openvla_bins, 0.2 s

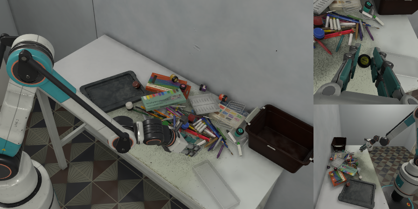R 137 161 1332, 60 28 75, 47 63 -61, 32. Camera 1166, 2 -71 -71

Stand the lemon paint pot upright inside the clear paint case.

152 149 108 129 135 135 3
